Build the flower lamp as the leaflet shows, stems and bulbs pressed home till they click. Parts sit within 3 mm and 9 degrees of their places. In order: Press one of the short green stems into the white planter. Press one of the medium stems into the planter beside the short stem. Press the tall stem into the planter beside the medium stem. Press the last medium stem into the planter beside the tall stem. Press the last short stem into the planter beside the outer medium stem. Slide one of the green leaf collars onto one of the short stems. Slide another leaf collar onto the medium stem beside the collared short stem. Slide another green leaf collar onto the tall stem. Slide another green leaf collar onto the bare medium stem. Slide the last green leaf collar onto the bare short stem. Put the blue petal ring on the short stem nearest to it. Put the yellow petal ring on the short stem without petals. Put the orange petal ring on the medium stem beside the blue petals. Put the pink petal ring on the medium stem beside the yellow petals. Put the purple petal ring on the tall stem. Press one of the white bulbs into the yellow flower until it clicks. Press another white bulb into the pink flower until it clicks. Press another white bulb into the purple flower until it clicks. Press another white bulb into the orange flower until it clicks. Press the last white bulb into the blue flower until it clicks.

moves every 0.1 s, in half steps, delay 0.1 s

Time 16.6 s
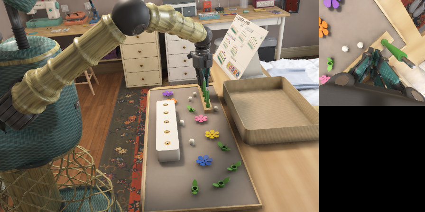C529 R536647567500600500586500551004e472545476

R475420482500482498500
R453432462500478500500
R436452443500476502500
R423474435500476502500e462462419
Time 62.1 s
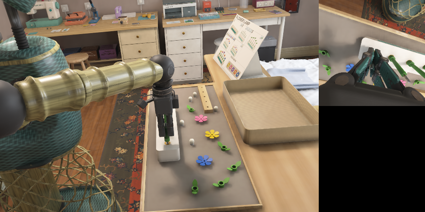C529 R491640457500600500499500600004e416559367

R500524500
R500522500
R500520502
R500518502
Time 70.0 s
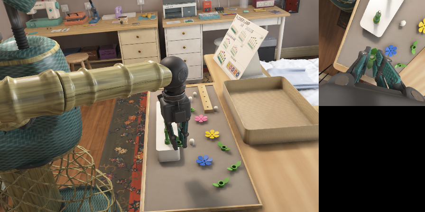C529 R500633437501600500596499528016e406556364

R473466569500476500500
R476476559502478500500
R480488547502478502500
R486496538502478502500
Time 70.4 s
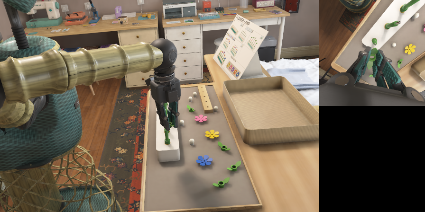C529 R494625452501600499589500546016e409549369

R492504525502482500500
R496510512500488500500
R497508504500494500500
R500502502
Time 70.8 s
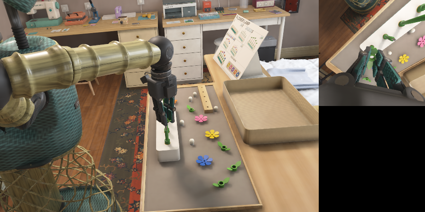C529 R492626457500600500582500558016e411549371

hold
hold
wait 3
R500508500500500498500
R498516500499500496500
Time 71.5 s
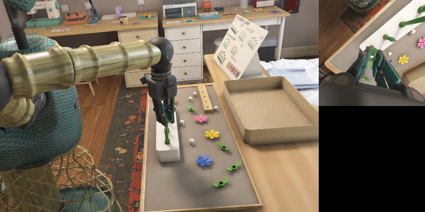C529 R492626457500600500581500558016e411549371

R498520500
R500524502
R500538502
R500552500
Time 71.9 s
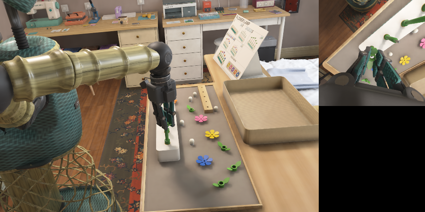C529 R491631457502600499581499558016e412550370

R500554500
R500550500
R500536502
R500518502
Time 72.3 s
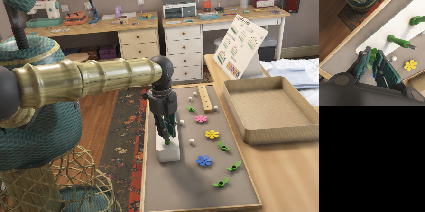C529 R492642457501600499581499558016e415553370

R498506502
hold
R500502500
hold
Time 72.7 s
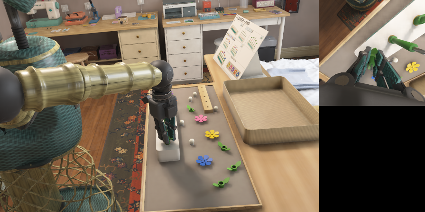C529 R491644457502600499581499558016e415554370

R500502500500500500516
hold
hold
hold
hold
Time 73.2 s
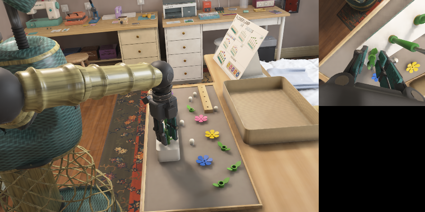C529 R492645457502600500581499558032e415554370

hold
R500470502
R500442500500502500500
R500432500500514500500
R505440497500526500500
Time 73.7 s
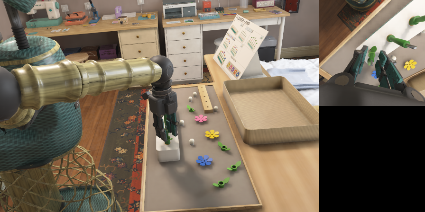C529 R492639457502600500582499558032e413552370

R511454492500532500500
R512466488500536502500
R517476482500538502500
R520486479500536500500
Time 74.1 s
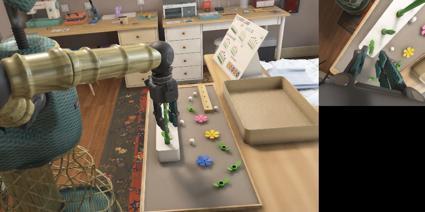C529 R493628455501600500593499538032e410548371

R524496474500536500500
R527502472500536500500
R529510468500536500500e503492507
R532514467500536500500
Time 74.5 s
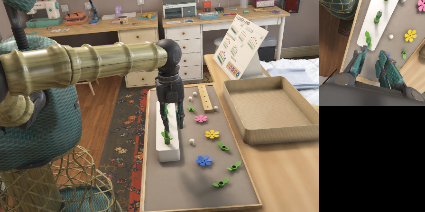C529 R498627450501600500599499511032e410546372

R532518465500536500500
R532522465500538500500
R534522465500538500500
R534520467500536500500
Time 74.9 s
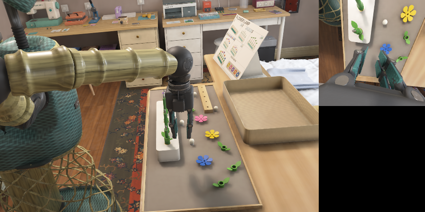C529 R506631442500600500599500483032e411546372

R532522465498536500500
R532522465498536498500
R532520465500536498500
R532522465500536500500
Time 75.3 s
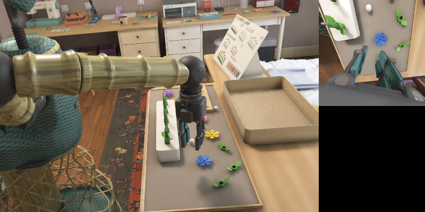C529 R513636434500600500590500456032e414547374

R536524463500536500500
R539526460500534500500
R542530454498534498500
R544534452498536498503
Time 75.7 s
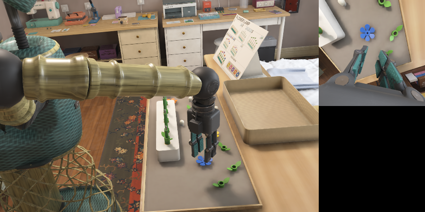C529 R521641426499600501575501434032e418548375

R539534458498536500500
R532532465500536500500
R522526477500534498500
R512522488498530498500
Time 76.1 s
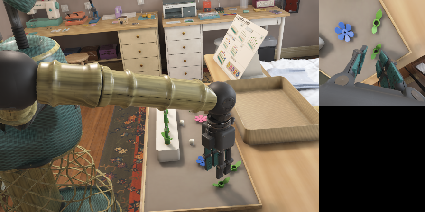C529 R530648417499600500554501416035e424550377

R505512497498518498500
hold
R498498502500500500500
hold
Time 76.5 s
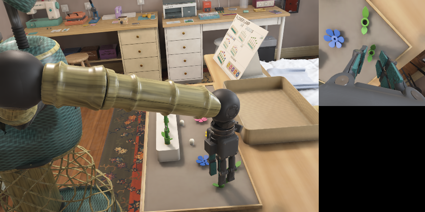C529 R531652415500600500542500409035e425550378

hold
hold
R500498500
hold
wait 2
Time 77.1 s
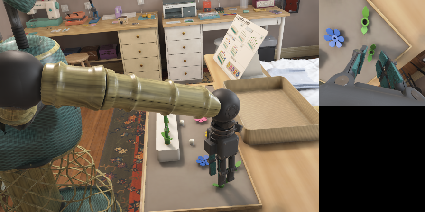C529 R531652415500600500542500409035e425550378

R500512502
R500524502500498500500
R498536502
R498538502
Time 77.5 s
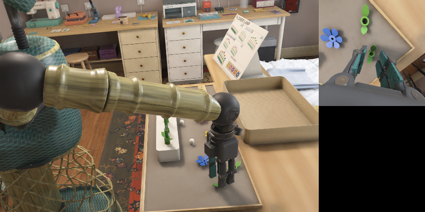C529 R531655415500600500543500410035e426551378

R500524502
R500510502
hold
hold
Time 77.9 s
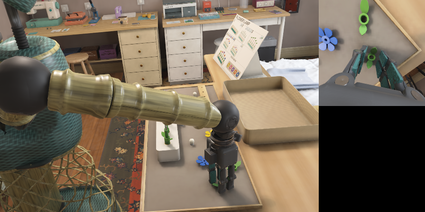C529 R531660415500600500543500410036e428553377

R500498500500500500465
hold
hold
hold
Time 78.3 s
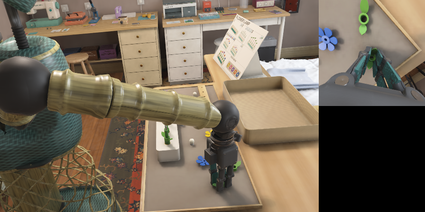C529 R531660415500600500543500410016e428553377

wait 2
R500476502
R500454502
R497448504500506500500
R494456509500514500500
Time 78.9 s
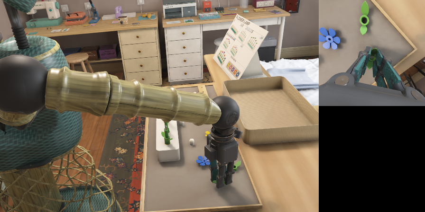C529 R531655415500600500543500410016e426552377

R484460526500524500500e485464516
R473458542500532500500
R462454559498534500500
R457456566500532502500
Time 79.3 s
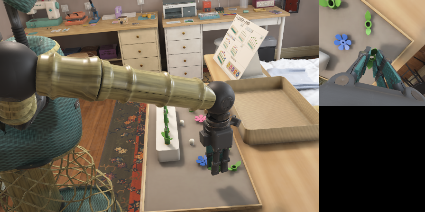C529 R528646420500600500527500404016e423545380

R459462564500532502500
R462468561502532502500
R463470557502534500500
R463470555500536500500
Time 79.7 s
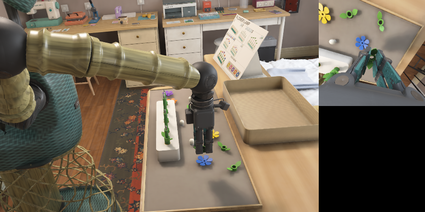C529 R519638433500600500503500400016e418535385

R465468555500536500500
R467470555502536500500
R465470555502536502500
R465470553500536502500
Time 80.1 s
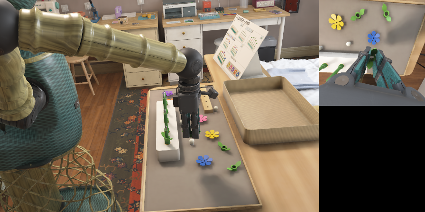C529 R511631445501600500475500403016e414525392

R465470555500536500500
R465468557500534500500
R462468559502532500500e482476521
R462470561502532500500e489500494
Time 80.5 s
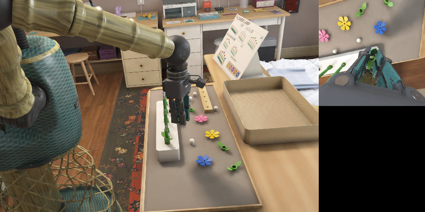C529 R503625457500600499450500413016e410516401

R463474557502530500500e495512481
R465478553502528502500e501516478
R470486548502530502500e509516483
R478498537500530502500e510514489
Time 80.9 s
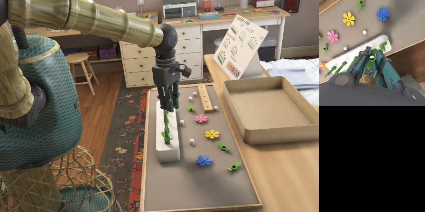C529 R495619469500600500432500427016e408516399

R486508522500524500500e512514490
R492510511502516500500e510512489
R497506504502508500500e505508493
Re503504496
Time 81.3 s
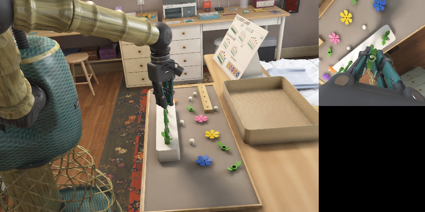C529 R491620475500600500420500441016e410519398

hold
hold
hold
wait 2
R500508502499500506500
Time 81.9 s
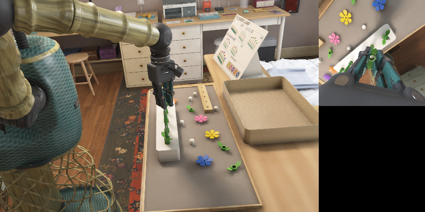C529 R491620475500600500419500441016e410519397

R500518502498500510500
R500524500497500508500
R500524500
R498532502
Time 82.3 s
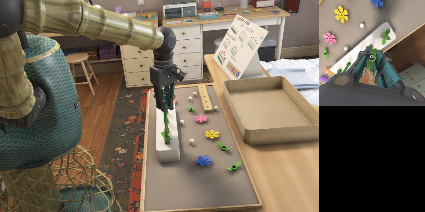C529 R491624475495600499419495441016e414520399

R500546502
R500560500
R500564500
R500558500
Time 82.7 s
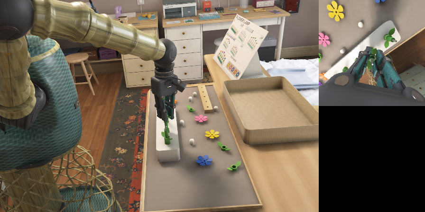C529 R491635475495600499419495441016e418521400

R500548500
R498532500
R500516500
R500506500
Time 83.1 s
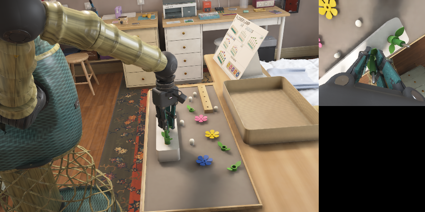C529 R491644475495600499419495441016e423524401

hold
hold
R500500500500500500516
hold
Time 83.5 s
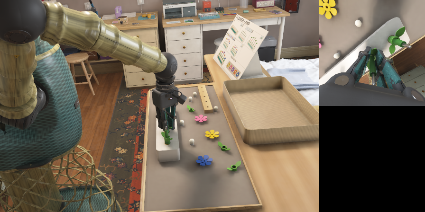C529 R491644475495600499419495441017e424524401

hold
hold
hold
hold
R500468502
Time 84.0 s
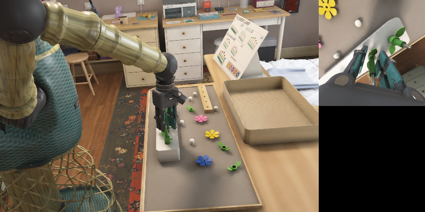C529 R491644475495600499419495441033e424524401

R500436500500498500500
R503424496500484500500
R508434491502470500500
R519452485502464500500
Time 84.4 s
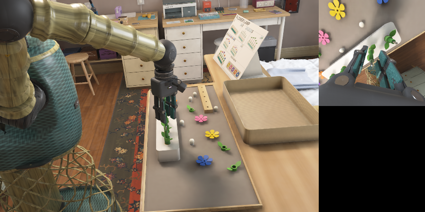C529 R492632474495600499424496435033e418522399

R526470476502462500500
R535484471500462500500
R540498466500462500500
R545510461500460500500
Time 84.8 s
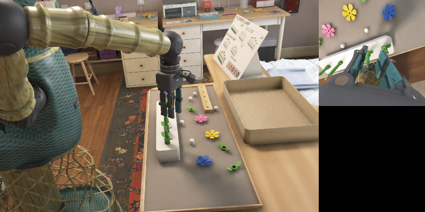C529 R498626469496600499445497416033e417527393

R548520455502462500500
R550526455502462498500
R550528455500462498500
R547526457500462498500
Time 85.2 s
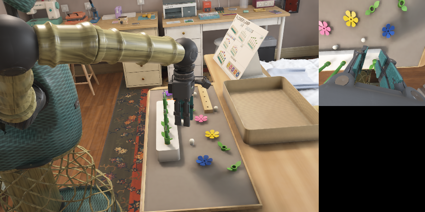C529 R509630459496600499472498404033e422536387

R547524459500462498500
R549526457501462496500
R550528455500462498500
R550526455500462498500
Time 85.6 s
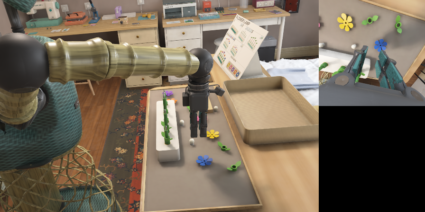C529 R520636450497600499501499400033e427544383

R552526456500462498503
R557530450501464496500
R559538445501464496500
R557540446500466498500
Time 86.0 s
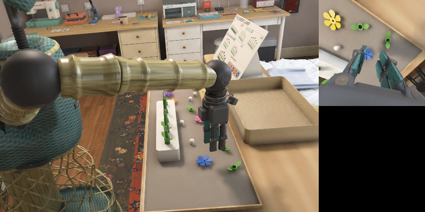C529 R532643439499600500529500404036e432552381

R550538455500466498500
R533530473500468498500
R517524484500474498500
R507512495500486498500
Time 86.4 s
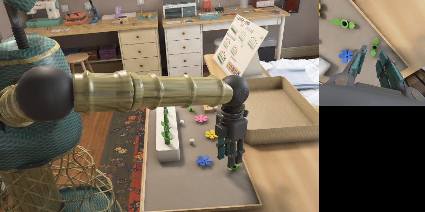C529 R541650430499600500551501414036e437560380

R502504500
hold
hold
hold
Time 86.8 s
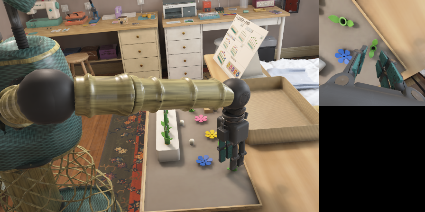C529 R541652430499600500555500416036e437561380

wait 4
R500510502500498500500
R500524502
R500532500500498500500
R500532500
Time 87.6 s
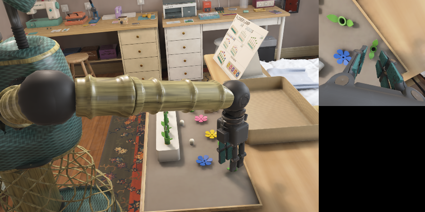C529 R541654430500600500555500417036e438562380

R498522502
R498510502
hold
hold
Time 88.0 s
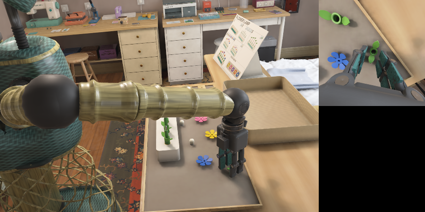C529 R541659430500600500556501417036e439564380

R500500500498500500465
hold
R500498502
hold
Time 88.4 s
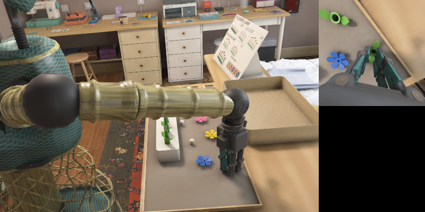C529 R541659430500600500556500417021e439564380

hold
hold
R500476502
R500454502
R497446504500508498500
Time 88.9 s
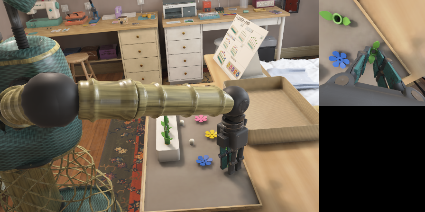C529 R541656430500600500556500417020e439563380

R492452511500516500500
R477456529500524500500
R464454547500532500500
R452452559500534500500
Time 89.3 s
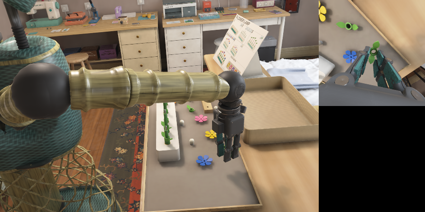C529 R538646434501600500543499410020e435558380

R447456566502532502500
R449462565502532502500
R454464559500534502500
R456466558500536502500
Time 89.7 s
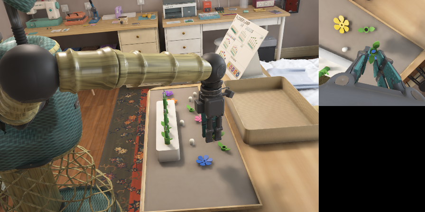C529 R527637447500600500519500402020e431549382

R456466558502536500500
R457466556502536500500
R457468554500536500500
R459468554500536502500
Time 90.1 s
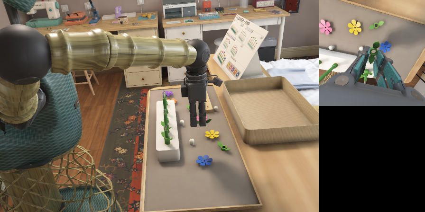C529 R518630459501600500492500400020e427541386

R457468554502536502500
R457468554502536500500
R457468554500536500500
R457466556500536500500
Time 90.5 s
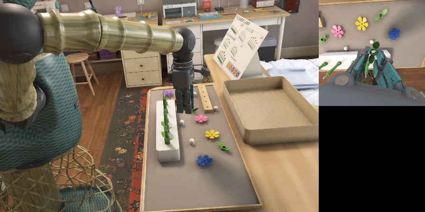C529 R508623471501600500465500406020e424532392

R456466558500536500500
R454466558502534502500
R454466559502532502500
R456470558500530500500
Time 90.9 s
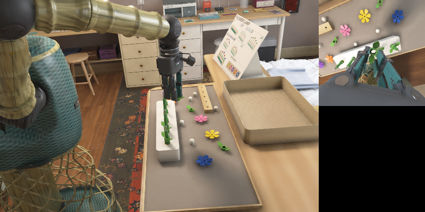C529 R498615483500600500442500419020e419521400

R459476552500528500500e491480521
R464486545502528502500e504504501
R473500532502528502500e513512494
R485508520502522500500e513514492
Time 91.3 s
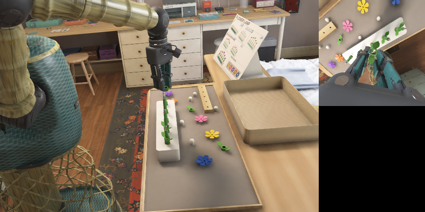C529 R490611494500600500425500434020e417516406

R492508511500516500500e511512492
R497506506500508500500e509510495
Re505504497
hold
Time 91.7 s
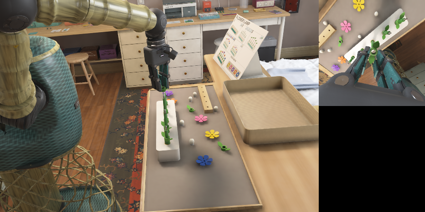C529 R488613496500600500419500441020e419519405

hold
hold
R500500500
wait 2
R502508500
R502518500
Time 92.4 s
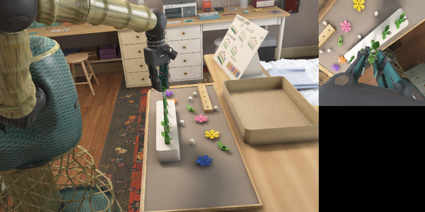C529 R488613496500600500419500441020e419519404

R502524500
R500524500
R500532500
R500542500
